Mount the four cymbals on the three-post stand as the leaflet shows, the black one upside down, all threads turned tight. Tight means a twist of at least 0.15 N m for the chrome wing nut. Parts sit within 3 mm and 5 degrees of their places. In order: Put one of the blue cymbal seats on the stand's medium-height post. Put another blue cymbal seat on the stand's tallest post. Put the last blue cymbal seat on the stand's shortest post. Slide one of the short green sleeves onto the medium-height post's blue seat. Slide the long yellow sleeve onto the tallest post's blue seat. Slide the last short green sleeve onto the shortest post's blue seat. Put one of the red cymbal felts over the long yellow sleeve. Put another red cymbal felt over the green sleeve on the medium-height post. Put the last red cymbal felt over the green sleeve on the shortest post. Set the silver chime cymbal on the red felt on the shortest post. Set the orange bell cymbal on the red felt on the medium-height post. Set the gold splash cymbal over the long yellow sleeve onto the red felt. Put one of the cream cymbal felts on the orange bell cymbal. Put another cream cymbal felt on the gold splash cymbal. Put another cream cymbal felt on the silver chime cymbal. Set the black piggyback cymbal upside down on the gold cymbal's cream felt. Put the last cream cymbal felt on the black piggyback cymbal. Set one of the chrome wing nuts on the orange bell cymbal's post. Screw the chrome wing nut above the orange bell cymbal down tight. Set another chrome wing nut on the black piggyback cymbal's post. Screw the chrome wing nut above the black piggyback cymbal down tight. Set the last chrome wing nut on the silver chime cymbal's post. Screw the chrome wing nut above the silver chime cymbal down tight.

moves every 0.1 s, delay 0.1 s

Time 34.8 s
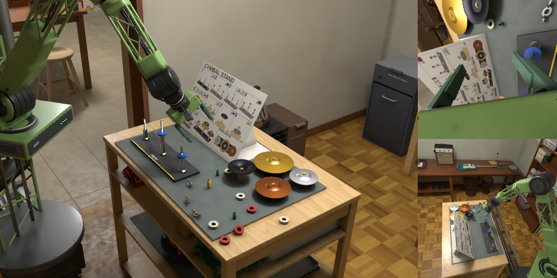C530 R495715638550582527432557454100e395572653

R538507474510510486500
R543508470512511484500
R546509466513513483500
R549509464514514482500
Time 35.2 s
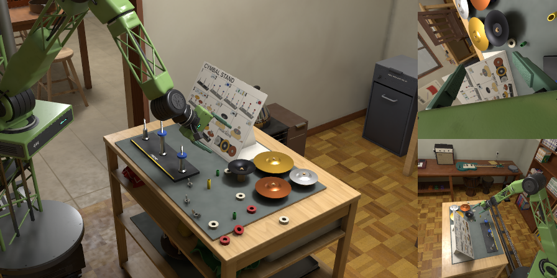C530 R515718624573561530443579479100e408587638

R549509463514514481500
R548513462515515480500
R542520467513514482500
R526535479508508490500
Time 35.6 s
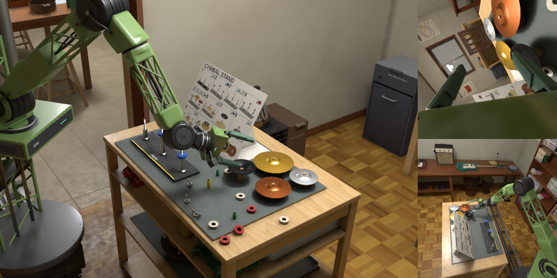C530 R536723608592533522465593508100e422607626

R511543491
R503536498
R501523500
R500510501
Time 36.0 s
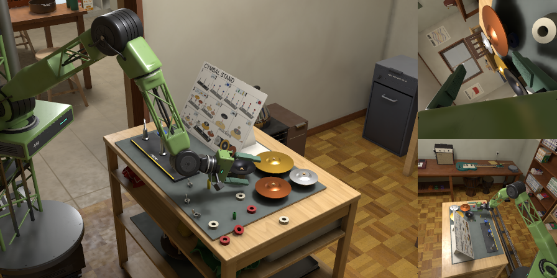C530 R539738605593529521468594511100e429620621

R500504500
hold
hold
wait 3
R507502501
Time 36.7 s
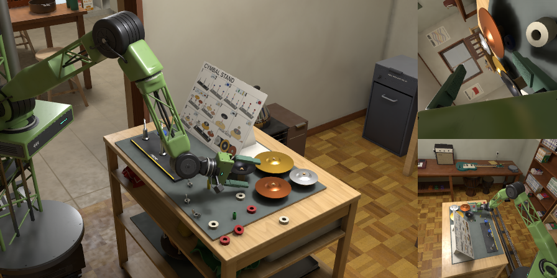C530 R539739605593530521468594511100e430620621

R514503502
R520505503
R522504504
R521505504
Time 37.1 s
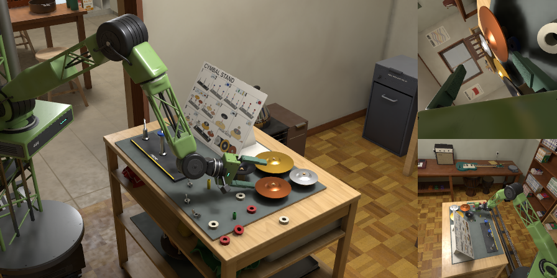C530 R547741607593530521468594511100e433624623

R517504503
R510504502
R505505501
hold
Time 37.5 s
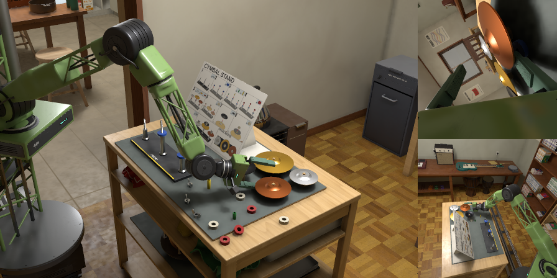C530 R552742608593530521468594511099e436627624

hold
R495503501499500501500
R488503502499500503500
R481504503499500506500
R477504503498500508500
